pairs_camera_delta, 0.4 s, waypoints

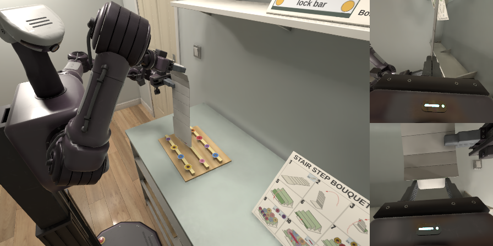R -32 -228 831, 71 1 70, -63 -43 64, 64. L -50 -174 926, 63 43 -64, 77 -37 51, 1. Base. Camera 787, -4 -81 -59

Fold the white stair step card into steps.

R: position x=+2 y=+1 z=+0 rotation rx=+0.1 ry=-0.4 rz=+0.1 grip=-10 | L: position x=+3 y=+1 z=-2 rotation rx=+0.2 ry=-0.1 rz=+0.2 grip=-1 | base forward=+1 left=-2 turn_left=-10.3
